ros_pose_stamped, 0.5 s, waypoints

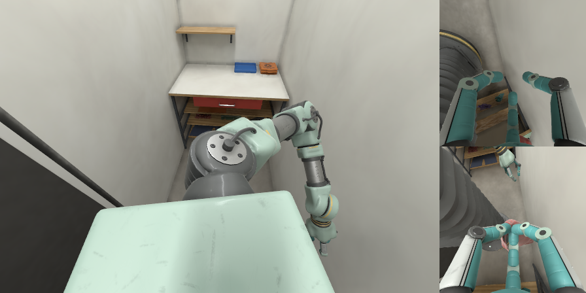R 322 -249 1083, 13 69 -71, 66 -60 -45, 0, tips 0 -11 144, 6 3 142, -4 4 142. L 434 155 805, 27 -32 -91, 96 21 21, 40, tips 0 28 147, 24 -14 146, -24 -14 146. Base. Head 84 48. Camera 33 77 1503, 7 66 -74, 99 -11 0
right_pose: {position: {x: 0.3215, y: -0.2487, z: 1.0831}, orientation: {x: -0.872, y: -0.309, z: -0.192, w: 0.327}}
right_gripper: {position: 0.0000}
right_thumb: {thumb_x: 0.0000, thumb_y: -0.0114, thumb_z: 0.1441}
right_index: {index_x: 0.0058, index_y: 0.0026, index_z: 0.1424}
right_middle: {middle_x: -0.0040, middle_y: 0.0042, middle_z: 0.1417}
left_pose: {position: {x: 0.4343, y: 0.1546, z: 0.8051}, orientation: {x: 0.628, y: 0.747, z: -0.038, w: 0.212}}
left_gripper: {position: 0.0401}
left_thumb: {thumb_x: 0.0000, thumb_y: 0.0282, thumb_z: 0.1466}
left_index: {index_x: 0.0244, index_y: -0.0138, index_z: 0.1464}
left_middle: {middle_x: -0.0243, middle_y: -0.0139, middle_z: 0.1461}
base: {forward: 0.0000, left: 0.0000, turn_left: 0.000}
head: {pan: 1.465, tilt: 0.839}

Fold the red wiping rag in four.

right_pose: {position: {x: 0.3329, y: -0.2358, z: 1.1611}, orientation: {x: -0.854, y: -0.300, z: -0.210, w: 0.368}}
right_gripper: {position: 0.0172}
right_thumb: {thumb_x: 0.0000, thumb_y: 0.0096, thumb_z: 0.1308}
right_index: {index_x: -0.0179, index_y: -0.0101, index_z: 0.1230}
right_middle: {middle_x: 0.0176, middle_y: -0.0098, middle_z: 0.1230}
left_pose: {position: {x: 0.4342, y: 0.1547, z: 0.8049}, orientation: {x: 0.628, y: 0.747, z: -0.038, w: 0.212}}
left_index: {index_x: 0.0244, index_y: -0.0145, index_z: 0.1463}
left_middle: {middle_x: -0.0245, middle_y: -0.0138, middle_z: 0.1461}
base: {forward: -0.0002, left: -0.0001, turn_left: 0.000}
head: {pan: 1.464, tilt: 0.840}
